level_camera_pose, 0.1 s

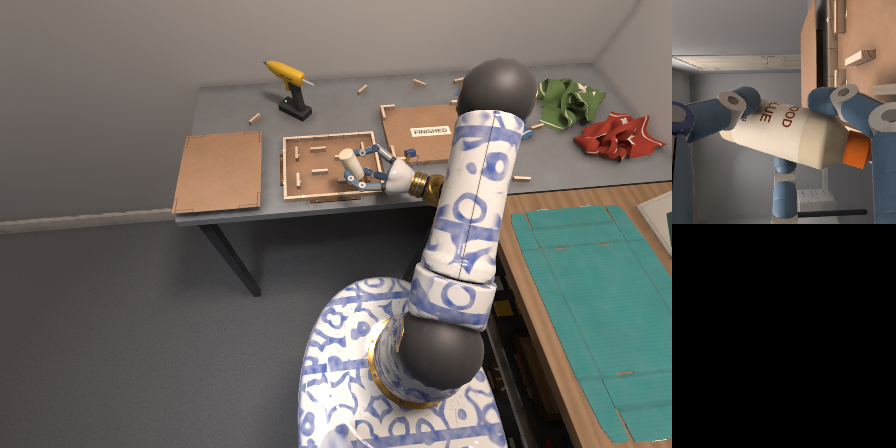R 47 601 514, -91 5 42, -17 87 -47, 42, tips 0 -27 146, 23 14 146, -28 18 146. Base. Head -6 60. Camera 701, 0 87 50, 100 0 0
R512650379409505542483587453042t500500500i500500500m500500500 B500500500 E500500

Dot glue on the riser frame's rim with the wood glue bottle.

R513652379409505542483587453028t500503499i497501499m509493497
